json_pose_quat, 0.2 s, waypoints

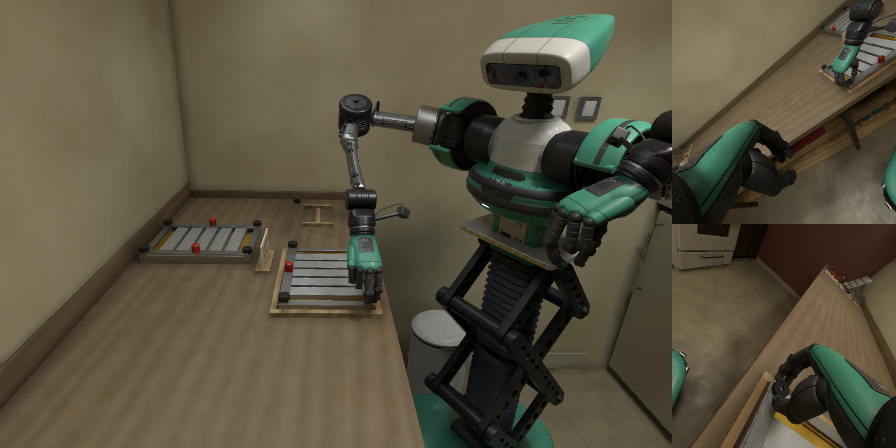R 423 -61 49, 0 0 -100, 43 90 0, 19, tips 14 29 124, 24 62 125, 6 64 125, -10 42 57, -22 41 52. L 328 311 285, -1 0 -100, -88 48 1, 16, tips 15 -31 125, 23 -61 126, 7 -62 126, -10 -40 66, -21 -39 59. Base. Camera 944 625 573, -49 -79 -38, -86 52 3
{"right": {"position": [0.423, -0.061, 0.049], "rotation": [0.001, -0.223, -0.975, -0.001], "gripper": 0.019, "thumb": [0.014, 0.029, 0.124], "index": [0.024, 0.062, 0.125], "middle": [0.006, 0.064, 0.125], "ring": [-0.010, 0.042, 0.057], "little": [-0.022, 0.041, 0.052]}, "left": {"position": [0.328, 0.311, 0.285], "rotation": [0.006, 0.511, -0.860, -0.003], "gripper": 0.016, "thumb": [0.015, -0.031, 0.125], "index": [0.023, -0.061, 0.126], "middle": [0.007, -0.062, 0.126], "ring": [-0.010, -0.040, 0.066], "little": [-0.021, -0.039, 0.059]}, "base": [0.000, 0.000, 0.000]}

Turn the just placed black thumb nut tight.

{"right": {"rotation": [0.005, -0.352, -0.936, -0.001], "gripper": 0.004, "thumb": [0.017, 0.045, 0.119], "index": [0.022, 0.053, 0.122], "middle": [0.006, 0.055, 0.122], "ring": [-0.010, 0.043, 0.056], "little": [-0.021, 0.041, 0.052]}, "left": {"position": [0.327, 0.310, 0.284], "little": [-0.021, -0.039, 0.058]}}
